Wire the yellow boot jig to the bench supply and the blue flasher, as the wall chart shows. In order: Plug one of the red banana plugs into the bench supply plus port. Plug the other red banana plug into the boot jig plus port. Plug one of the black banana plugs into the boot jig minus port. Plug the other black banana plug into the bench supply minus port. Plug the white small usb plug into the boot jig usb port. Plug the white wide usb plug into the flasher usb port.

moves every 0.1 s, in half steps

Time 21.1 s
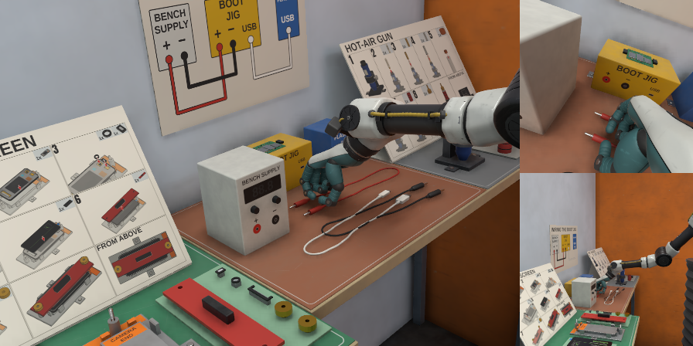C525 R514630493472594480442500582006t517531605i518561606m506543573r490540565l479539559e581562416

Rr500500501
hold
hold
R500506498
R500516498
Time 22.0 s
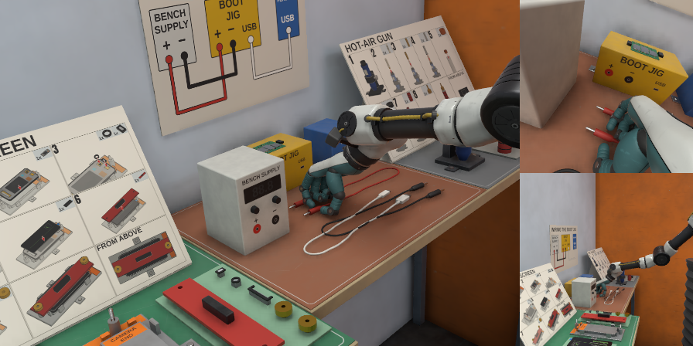C525 R514635493473594480442500581011t518529607i517565608m506544574r490540566l479539560e577561417

hold
R501500496
hold
hold
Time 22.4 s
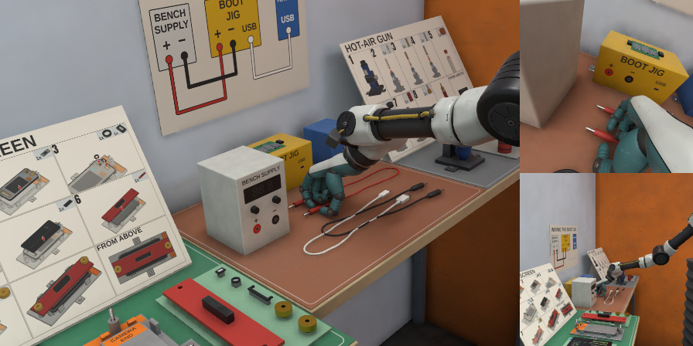C525 R514635494473594481442500581011t518529606i517565608m506544574r490540566l479539560e576560417

Rt499501500i500499500
Rt499505500i500495500
hold
Ri501495500
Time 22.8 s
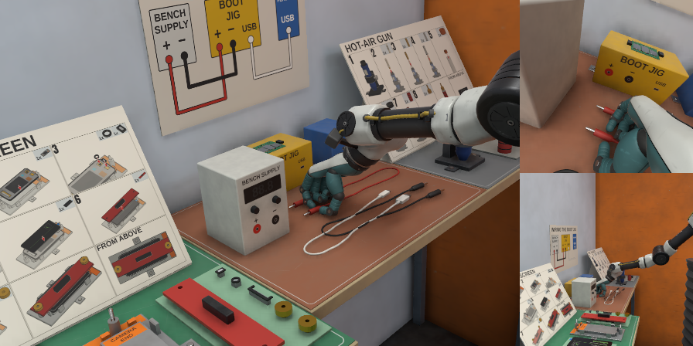C525 R514635494473594481442500581006t518532606i518562608m506544574r490540566l479539560e576560417

Ri501495500
Ri501495500
Rt500497500i500495500
Ri500495500
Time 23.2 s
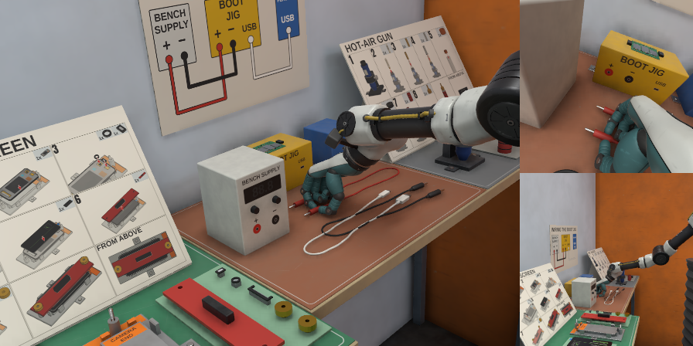C525 R514635494473594481442500581002t518533606i519557608m506544574r490540566l479539560e576560417

Rt500501499i500499499r500500499l500500499
Rt501507498i501497498m500500497r500500497l500500497
Rt501511496i501495496l501500497
Rm500500497r500500497
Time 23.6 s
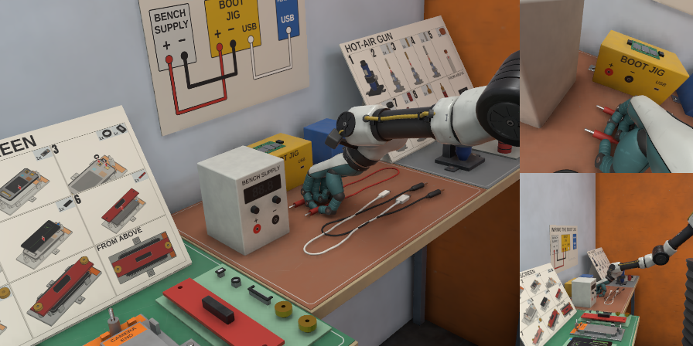C525 R514636494473594481442500581000t518535605i519555607m506544572r490540564l479539558e576560417

Rt500508497i501492496m500500497r500500497l501501497
Rm500500497
Rm500500497r500500497
Rm500500497r500500497l500500498
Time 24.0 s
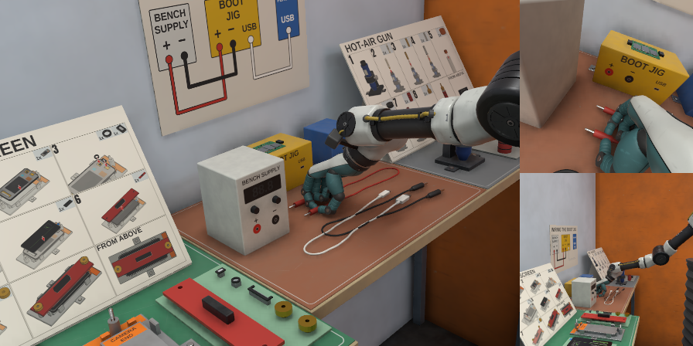C525 R514636494473594481442500581000t518535605i519555607m507544568r490540561l479540555e576560417

R501496494t501510495i502490495m500500497l500500498
R501490494t502513493i503487493m500500497r500501497l500500498
R501482496t502514493i503487492m500500497l500501498
R502474498t501510495i502490494
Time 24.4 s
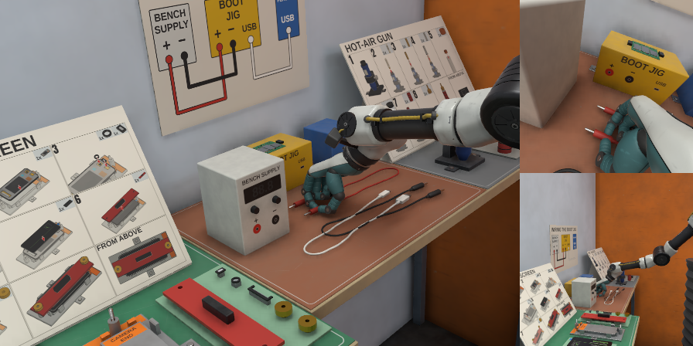C525 R514635493473594480442500581000t518535606i519555607m507544565r490541557l479540552e577561417

R502468498t500506498i501494497m500501498r500501499
R501460496l500501499
R500454498r500501499
R502450498r499501499
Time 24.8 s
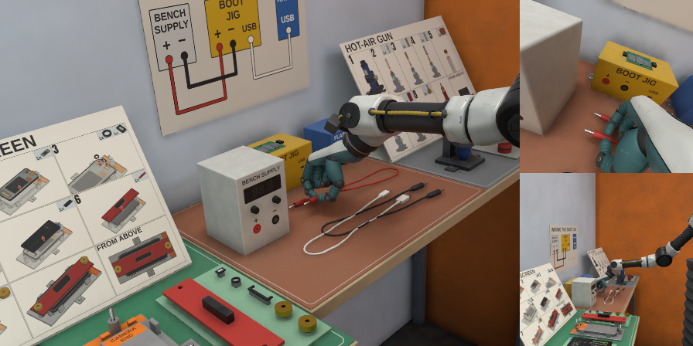C525 R514628493473594481442500581000t517535606i519555608m507545563r490542556l478542551e582563416

R499452496
R501468496
hold
hold
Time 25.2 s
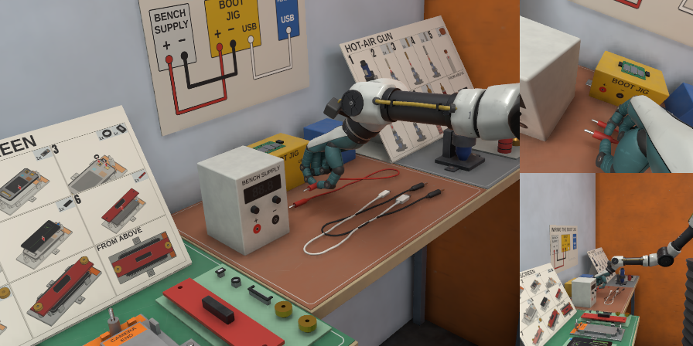C525 R514622493473594481442500581000t517535606i519555608m507545563r490542556l478542551e586563417

hold
hold
R512490484498516498500
R524484470496530499500
R532480459493538497500t501508496i502492496r500501500
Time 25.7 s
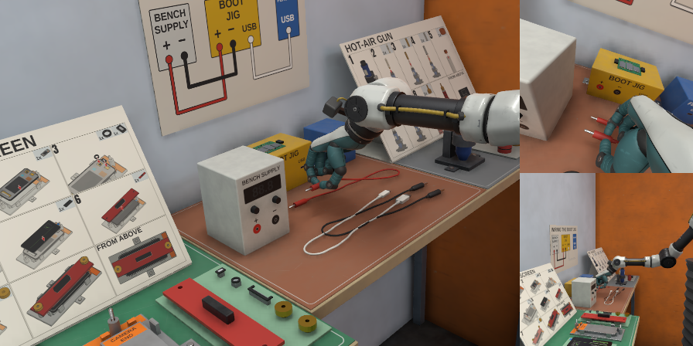C525 R516621491472594482450502587000t517535606i519555608m507545563r490542556l478542551e591566414

R530478457493538497500t501509495i502491495
R524482454493538497500t501511494i502490493
R515486451493538497500t502512493i502488492
R505486449494540499500t502514492i502487491
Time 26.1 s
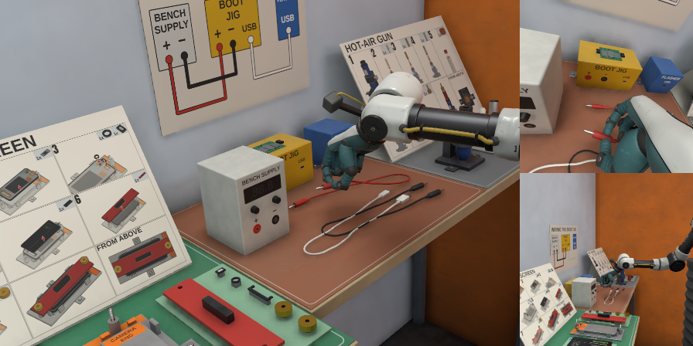C525 R521617482469594486476507597000t517535606i519555608m507545563r490543556l478542551e600571407

R495488450492538499500t502515492i502486491
R485494450492538499500
R474496447492538499500t502512493i504484489
R460498431490550499500t501511494i503485490
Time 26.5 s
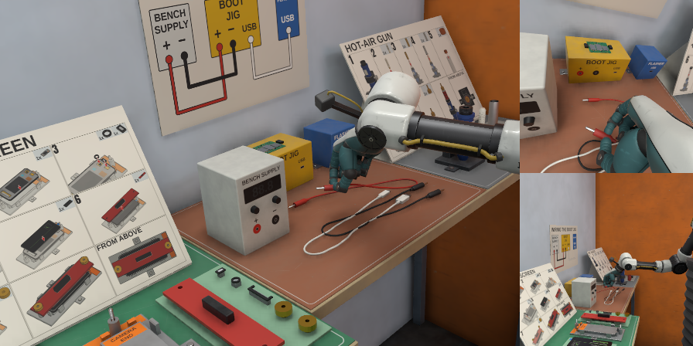C525 R522616478468594488492509599000t518537606i519556609m507545563r490543556l478542551e599574403

R447498415486564500500t501506497i502489494
R433500399484580502500t501505497i502491495
R499496496500498500500i502492495
R495496497
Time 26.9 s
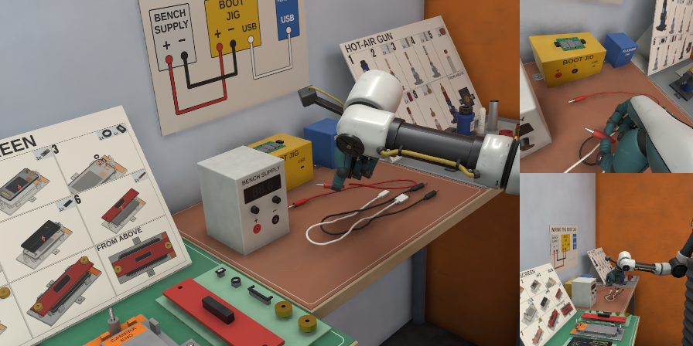C525 R513615467462592492522517596000t518536606i520555608m507545563r490543556l478542551e586578392

hold
R561504582512428498500
hold
R541494549t500507496i500492495
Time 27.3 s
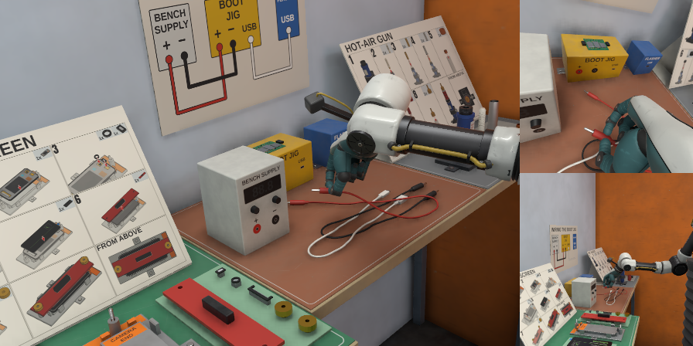C525 R521616477468594489496510599000t518535606i520555608m507545563r490543556l478542551e597574402

Rt501509495i501491494
Rt500507497i500493496
Ri501493496
hold
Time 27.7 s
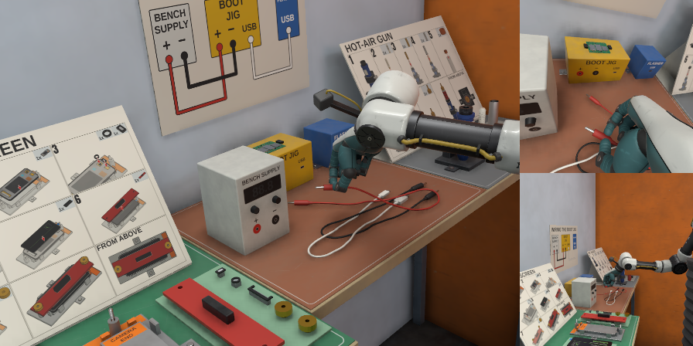C525 R521616477468594489493509599000t518535606i519555608m507545563r490543556l478542551e599574403

hold
hold
hold
hold
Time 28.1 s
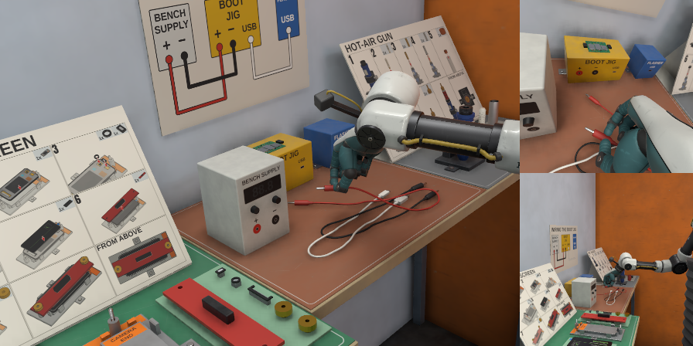C525 R522616478468594488493510599000t518535606i519555608m507545563r490543556l478542551e599574403

hold
hold
R487496482498514500500
R477496467494528501500
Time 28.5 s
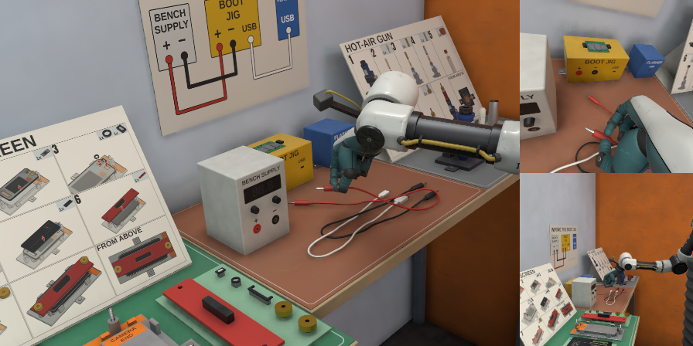C525 R521616476467594489496510599000t518535606i519555608m507545563r490543556l478542551e598574402

R467496456494536501500t501508496
R465496457494538499500t501507496
R465498455492540499500t501508496
R465500457492540501500t501507496
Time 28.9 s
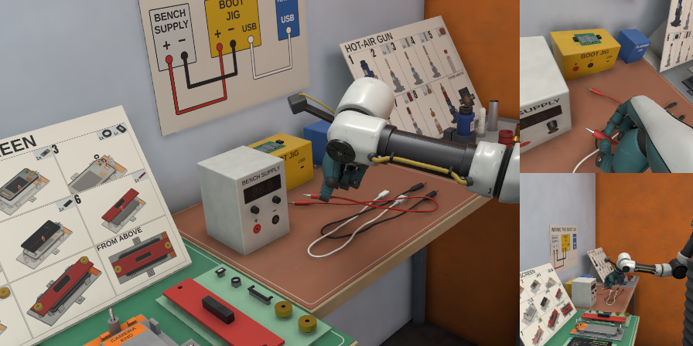C525 R514616468465593493523515596000t518535606i519555608m507545563r490543556l478542551e586578393

R467502456492538501500t501509495i502492495
R467500456492538503500t500507496i501493496
R467500456494538503500
R467502456494538503500i501493496
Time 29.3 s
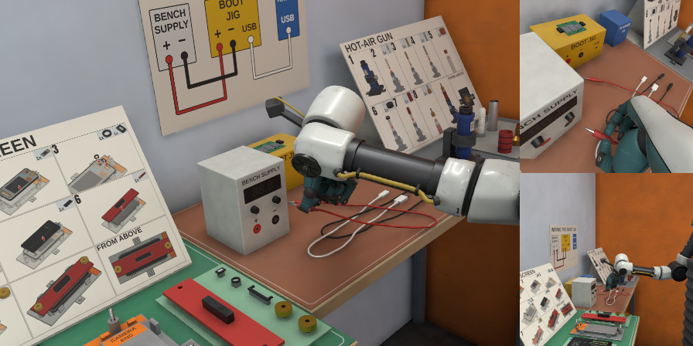C525 R507617460462592499548521585000t518535606i519555608m507545563r490543556l478542551e574579385

R465504457492538503500
R464506461493538505500
R463512467495538505500
R462520477497536505500
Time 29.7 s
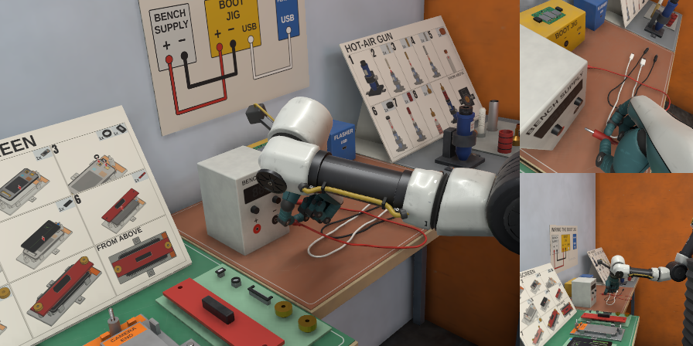C525 R500619452459591505568526568000t517535606i519555608m507545563r490543556l478542551e563576380

R466526491496528503500
R473528506496516503500
R482524513t501508496i502492495
R489516510500502500500
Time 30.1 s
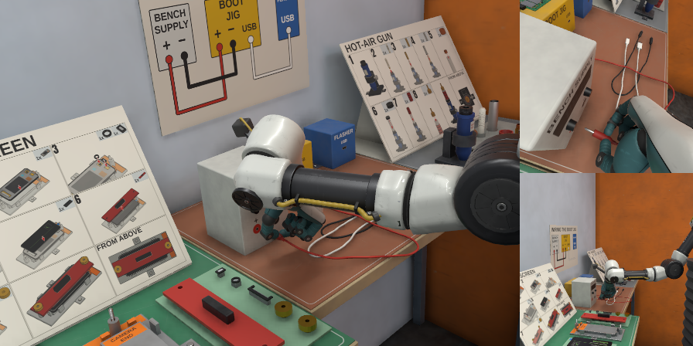C525 R493625453459591509576529557000t518535606i519555608m507545563r490543556l478542551e556572381

R497504505t500507497i501493496
hold
hold
hold
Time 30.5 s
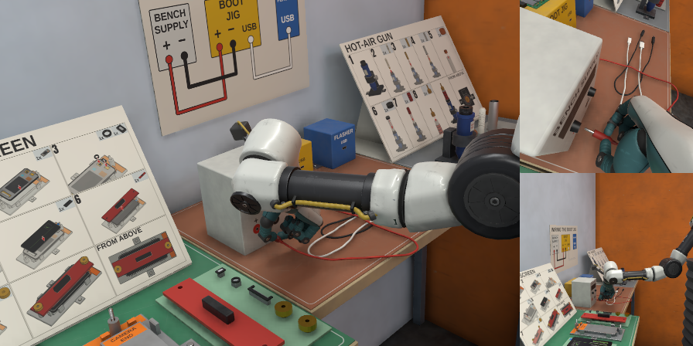C525 R493626453459591509577529557000t517535606i519555608m507545563r490543556l478542551e555571382

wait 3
R500498498
hold
hold
R500496498
hold
hold
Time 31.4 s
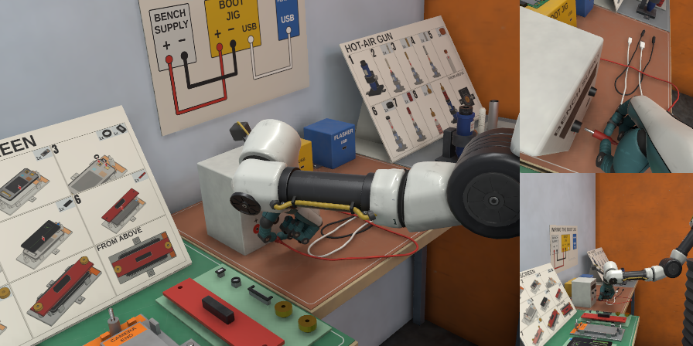C525 R493626454459591509577529557000t517535606i519555608m507545563r490543556l478542551e554571382

R496494503493492497500
R491492507489486494500
R489492510491488493500
R493496505
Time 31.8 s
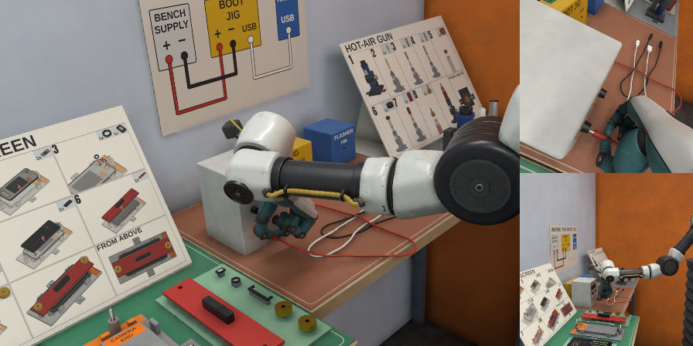C525 R491626455462592501574529561000t517535606i519555608m507545563r490543556l478542551e552569385

R495496505
R497494505
R495494505
R495498505
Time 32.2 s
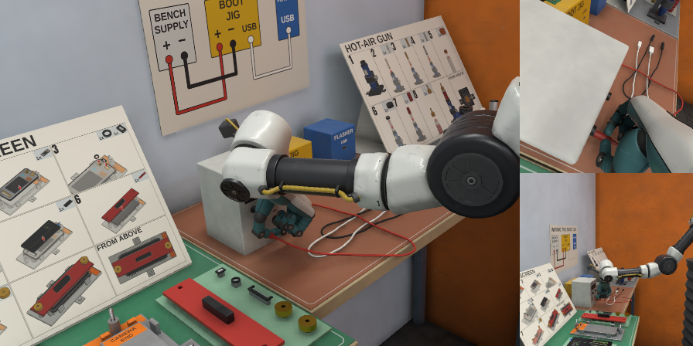C525 R490626456462593501574529561000t517535606i519555608m507545563r490543556l478542551e550567387

R496496503
Rt502508496i502492495
Rt502509495i502491494
Rt502511494i502489493
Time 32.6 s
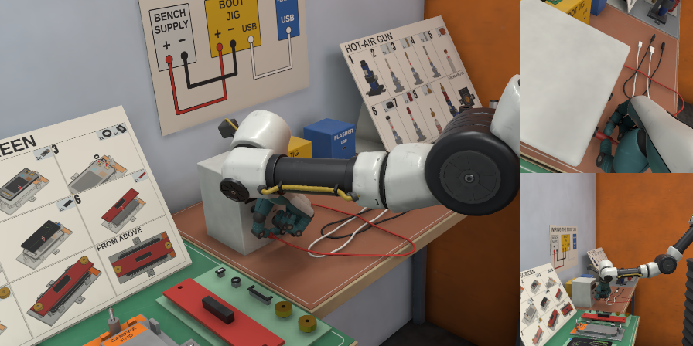C525 R490626457462593501574529561000t517535606i519555608m507545563r490543556l478542551e550567387

Rt502512493i502488492
R496494503t503517490i503483488
R491492505t503519488i501482486
R487492508t504520488i503481486
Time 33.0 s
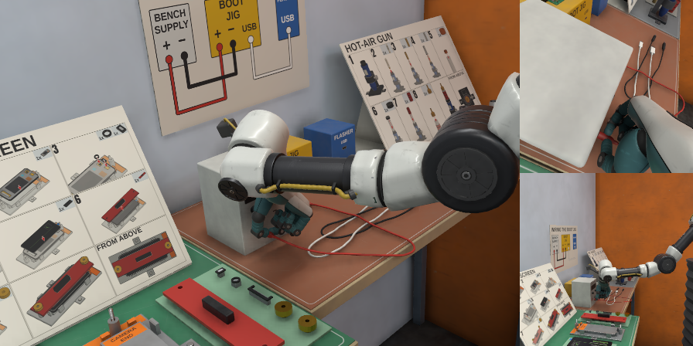C525 R489626457462593501574529561000t516536606i519555608m507545563r490543556l478542551e549566388

R487494510
R488494512
R486492514
R486492512
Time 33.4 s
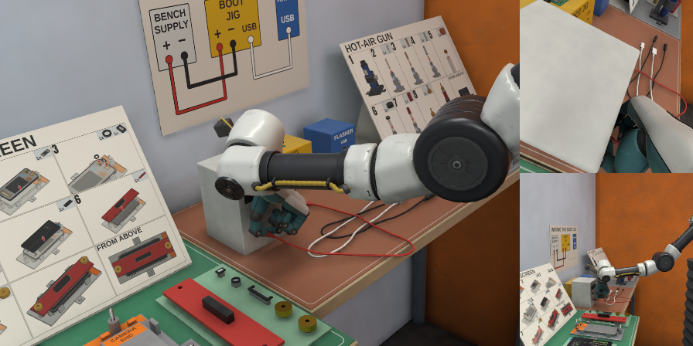C525 R488626459462593501574529561000t514536606i519555609m507545563r490543556l478542551e547564389

R485490510
hold
hold
R496494501
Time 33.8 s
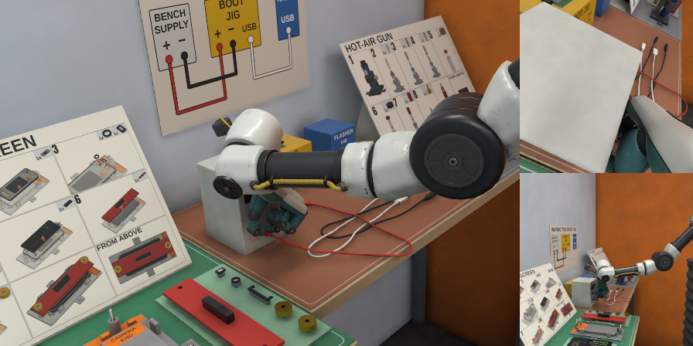C525 R487626459462593501574529561000t515536606i519555609m507545563r490543556l478542551e546563390

R502494498
R503494495
R503494493
hold
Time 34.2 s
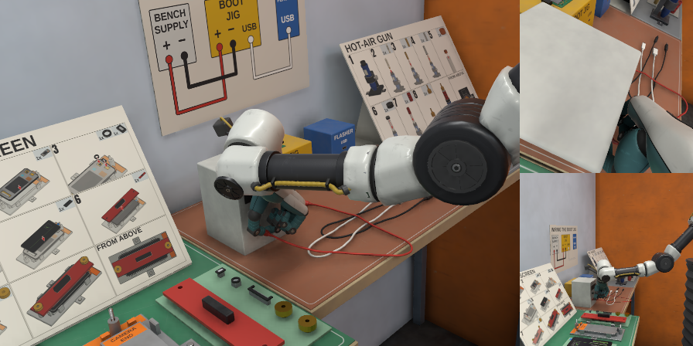C525 R488626459462592501574529561000t516536606i519555609m507545563r490543556l478542551e548564389

R503496495t505515491i503484489r500500499
Rt505516491i504484489
Rt504515491
Rt503512494i502487492m500501499
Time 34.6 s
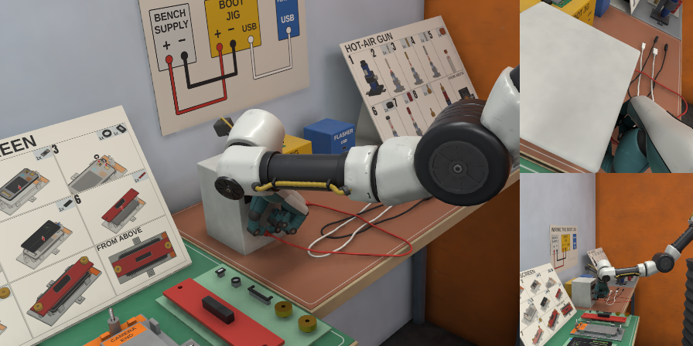C525 R488626459462592501574529561000t517536606i519555609m507545563r490543555l478542551e548564389

Rt502506497i502493496
R502496498t500501500i501500500m500499500
R500496500t499498500i499502500m500499501
Rt500496500i499504500
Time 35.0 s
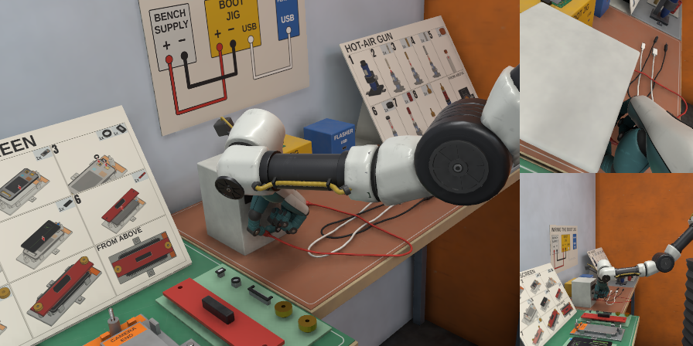C525 R488626459462592501574529561001t516534607i519557609m507544563r490543555l478542551e548564389

Rt500491500i498512499m500500503r500499502l500499501
R500496498t501490501m500499506r500499504l501497503
Rt501496500i499506499m500498507r500497505l500499504
Rm500499507r500499506l500499503
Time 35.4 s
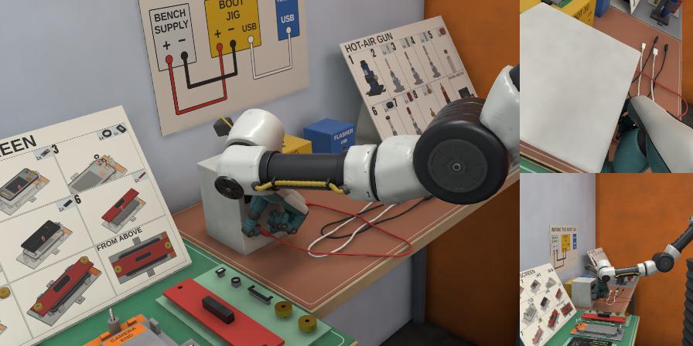C525 R488626459462593501574529561014t517526607i518567608m507543569r490541560l478540554e548564389

Rm500500505l501499506
R502496498m500501504r500500502
R506496499r500500502 B501500501
R514496502500502500500r500500502 B502499504
